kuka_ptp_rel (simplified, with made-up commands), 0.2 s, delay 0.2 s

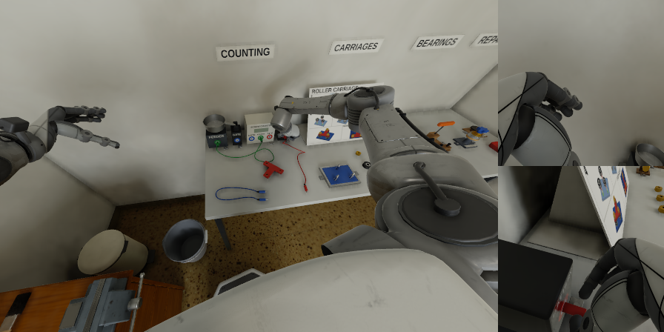R joints 65 57 -86 62 -126 68 -30, 722 -491 50, 46 1 -89, -25 -96 -14, 11, tips 17 31 122, 18 70 123, 7 47 80, -11 43 71. L joints 28 55 -2 120 -125 61 -111, 617 198 388, 36 -69 -63, -93 -27 -24, 104, tips 9 10 133, 25 -112 135, 7 -113 135, -11 -113 131. Torso joints 785. Base. Camera 128 -28 677, 58 -23 -78, -37 -93 0

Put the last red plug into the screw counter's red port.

R: PTP_REL {A1 0.53, A2 -0.70, A3 0.52, A4 -0.02, A5 1.81, A6 5.24, A7 4.77}
L: PTP_REL {A1 0.02, A2 -0.03, A3 -0.04, A4 -0.10, A5 0.00, A6 -0.04, A7 -0.06}
